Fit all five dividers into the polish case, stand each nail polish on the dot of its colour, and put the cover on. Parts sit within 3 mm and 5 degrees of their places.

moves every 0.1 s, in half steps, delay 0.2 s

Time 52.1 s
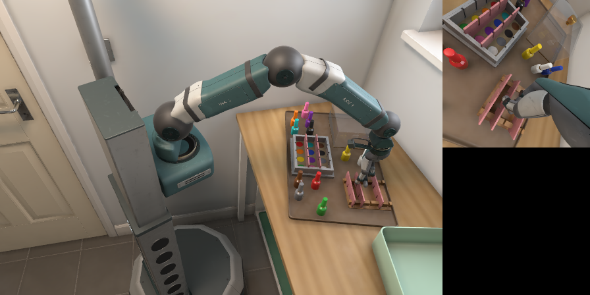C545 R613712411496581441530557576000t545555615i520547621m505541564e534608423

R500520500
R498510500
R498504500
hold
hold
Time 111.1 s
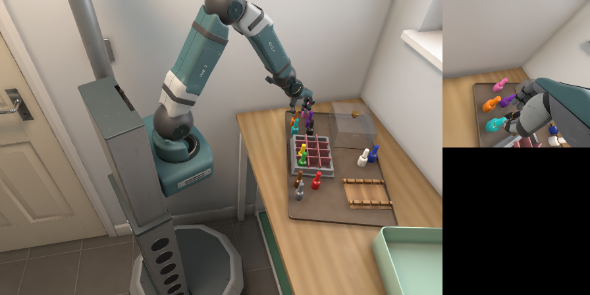C545 R571701498500600499585500553034t515522624i521571625m504571625e500580451

R499512519
R500506508
R499502504
hold
hold
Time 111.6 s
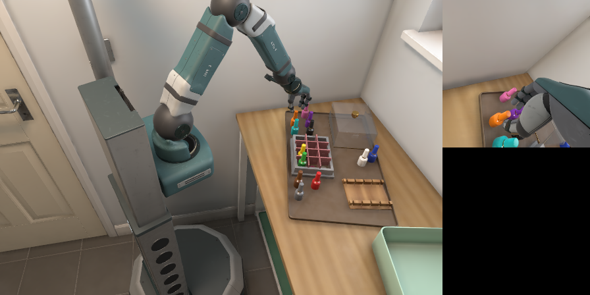C545 R571703504500600500583500555034t515522624i521571625m504571625e502582454

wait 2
R499510502498498500500t500504500i500496500m500495500
R497518505
R499522504t500504500i500496500m500495500
R500522502t500503500i500496500m500495500
R500518500t500503500i500496500m500495500
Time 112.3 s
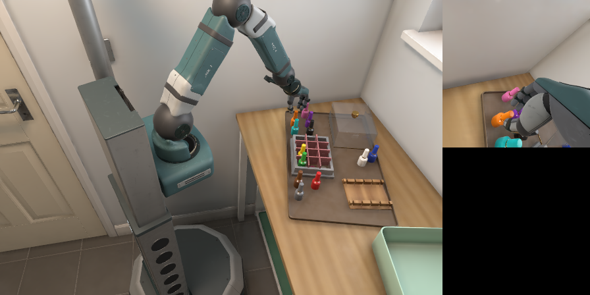C545 R570706505500600500583500556026t515526624i521568625m504567625e504584455

R500512500t500503500i500496500m500495500
Rt500503500i500496500m500495500
Rt500504500i500496500m500495500
Ri500496500m500494500
Rt500498500i500495500m500494500
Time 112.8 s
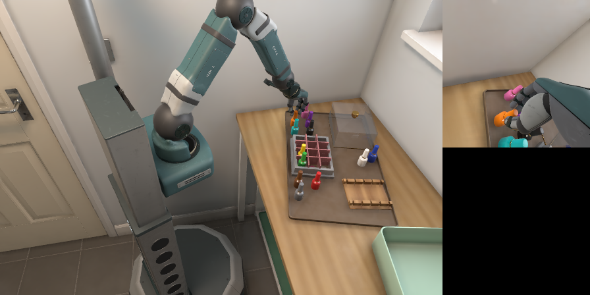C545 R570709505500600500583500556015t515530624i521561625m504559626e505585456

Ri500495500m500494499
Ri500495500m500500499
Ri500495500
Ri500495500
Rt500505499i500498499m500498500
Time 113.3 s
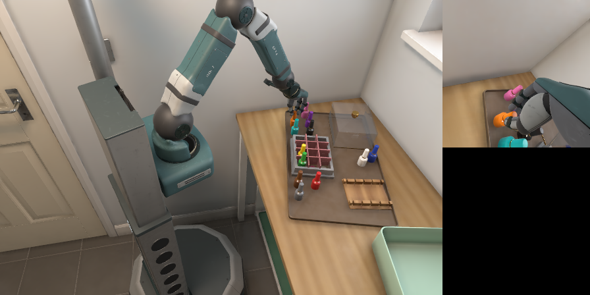C545 R570709505500600500583500556011t515528624i521554626m504555625e505585456

Rt500506500i500497499m500496500
Rt500503500i500498500m500495500
Rt500504499i500497499m500499499
Rt500510497i499494497m500498497
Rt501516495i499491496m500496497
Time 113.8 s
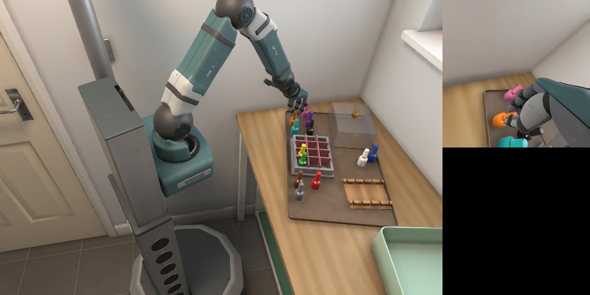C545 R570709505500600500583500556007t516530624i521551625m504554626e505585456

Rt501512497i499494498
R500496500t500509498i499496499
R500470498t500507498m501493497
R499442496t500508498i500496499m501492497
R499416486t500509498
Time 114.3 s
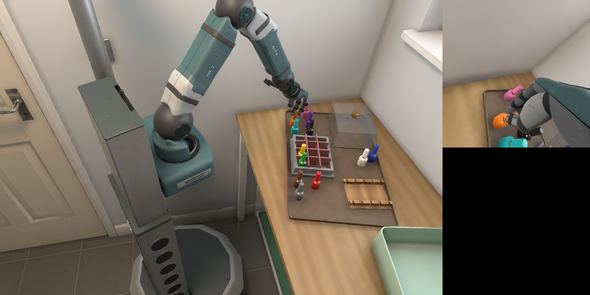C545 R570707505500600500583500556003t516534624i521548624m503555625e504584456

R499406471500504498500
R500410451500508498500t500510497i499496498
R500424432500512500500t500512496i499495498m501492496
R499450414498514500500t500513496m501491496
R500476401498518500500t500514495i499494497
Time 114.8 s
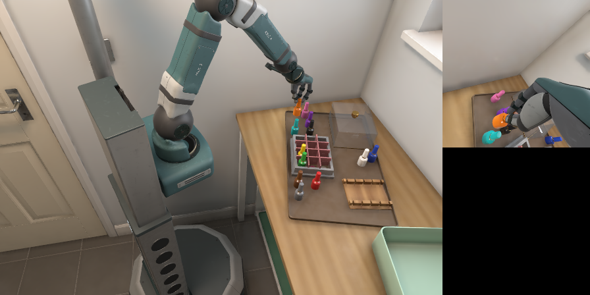C545 R570685495501600500586499552002t516534624i521547624m504555626e491573444

R503502396498520499500t500515495i499493497m501489495
R503522396498520499500
R501538407498518499500
R501548423498514499500
R502546450498508500500
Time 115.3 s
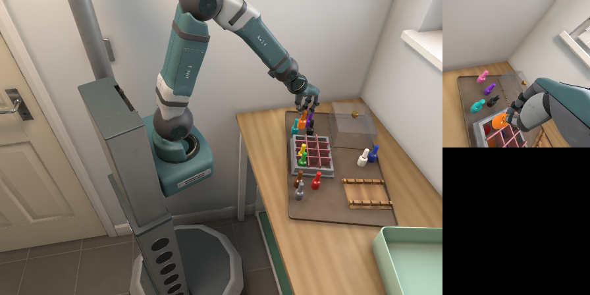C545 R570686470502600499593499537002t516534624i521546624m504555626e486570436

R502534475498504500500
R501518489t500510497i500498499m501490495
hold
hold
R500500500
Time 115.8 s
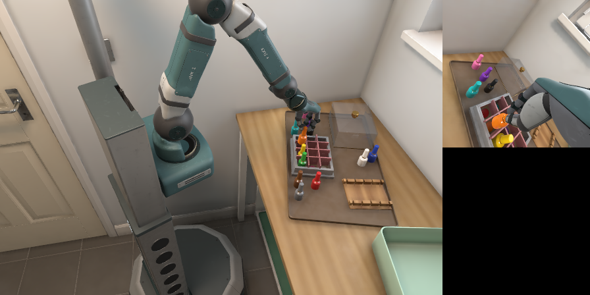C545 R570694464502600498594499533002t516534624i521546624m504555626e491572435

hold
R498504500497494497500
R498510500495490495500
R498528500495490495500t499512496
R499544502m500489494
R500546502498498500500
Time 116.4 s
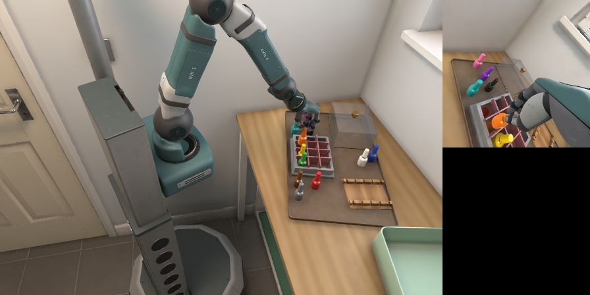C545 R570695464504600495593498537002t516534624i521547624m504555626e493573436

R500540500i499497499
R500528500t499512496
R498516500t499513496i499496498
R500506500500500498500m502489494
hold
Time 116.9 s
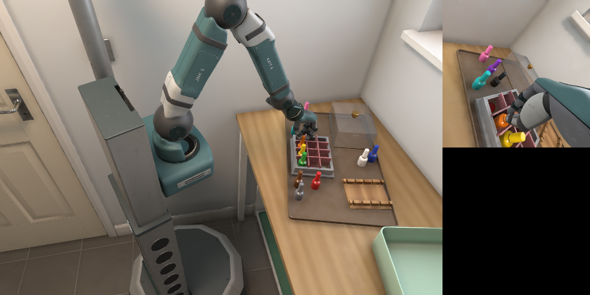C545 R570705464504600494592498539002t516534624i521547624m502554626e500577439

hold
R500500500500500500500t499514495m502488494
Rt499511497i500497499m502491496
Rt500504499i500499500m501497499
Rt500499500i500501500m500501500
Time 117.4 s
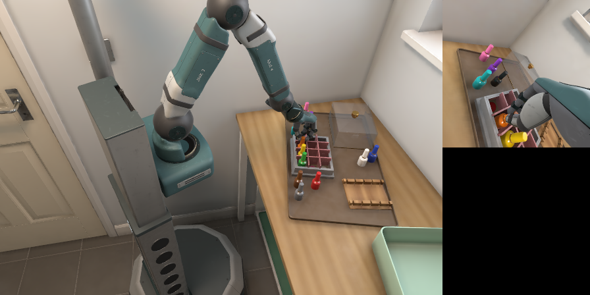C545 R570706464505600494592498539001t516534624i521547624m502554626e500577439

Rt500497500i500503500m499503500
Rt500495500i500508501m499505499
Rt500491500i501516500m500511499
Rt500495500i500515500m501509499
Rt499500500i500510500m502505500
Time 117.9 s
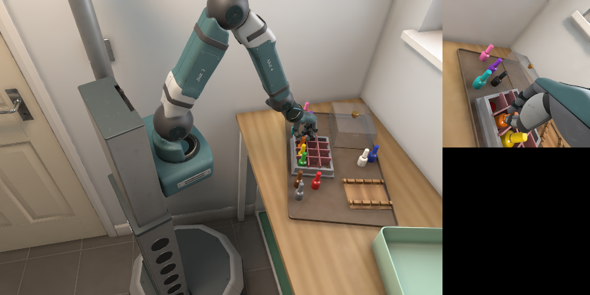C545 R570706464505600494592498539011t516530624i521552625m502559626e501577439

Rm502500500
Ri500501501
Rt500501500
hold
hold
R499500494507512504500t500504500i500495500m500495500
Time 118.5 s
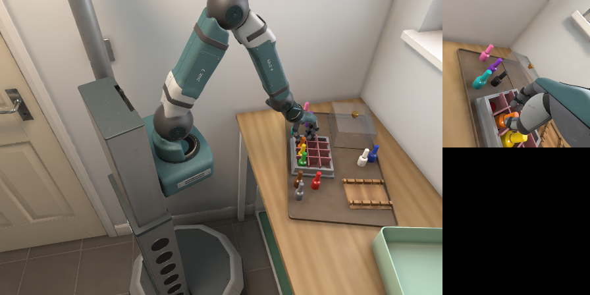C545 R570706464505600494592498539022t515528624i521565625m504565625e501577439

R497498488513522509500
R497498488510518508500t500504500i500494500m500495500
Rt500504500i500494500m500495500
Rt500504500i500494500m500495500
Rt500504500i500494500m500495500
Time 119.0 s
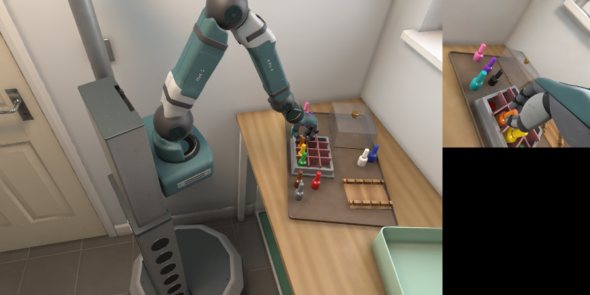C545 R569706462500600500596500528011t515533624i521558626m504559625e500577438

Rt500501500m500499500
Rt500506498i499496498m500498499
Rt501513496i499493497m500497498
Rt501512496i499494497
Rm500496498
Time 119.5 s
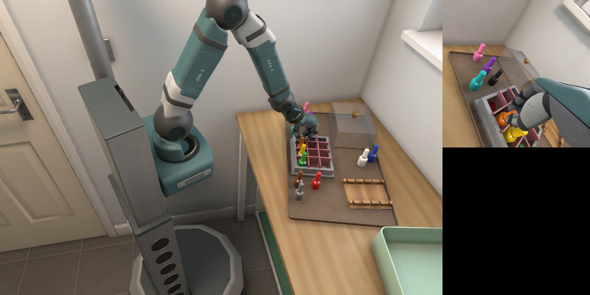C545 R569706462500600500596500529006t515534624i521554626m504557626e500577438

Rt501509497
R500498502
R499490504498494499500
R500476506495490497500
R499458504
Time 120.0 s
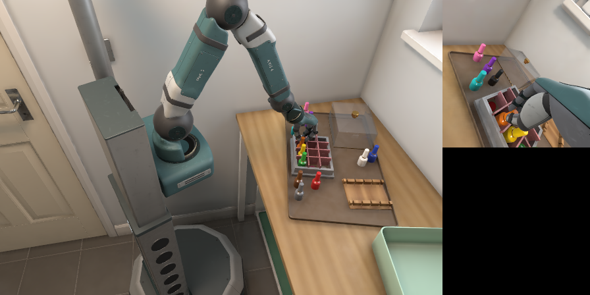C545 R569705463501600499595500530005t515535624i521554625m504557625e499576438

R500446502500498498500
R500454500
R500470500
R500486500
R500494500
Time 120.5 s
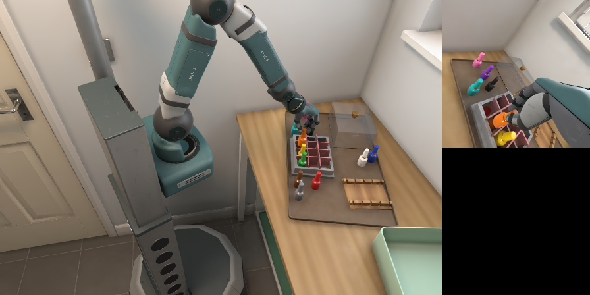C545 R569694463502600498594499533005t515535624i521554625m504557625e491572435

hold
hold
hold
R500520498
R500542498502502500500
R500552500
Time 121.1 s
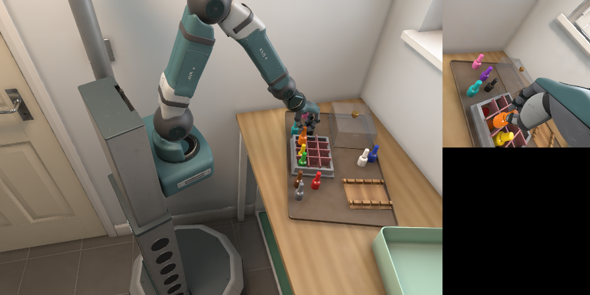C545 R569694463502600498594498533005t515535624i521554625m504557625e491572436

R500546500
R500534500t500509498
R500520500
R502508500
hold
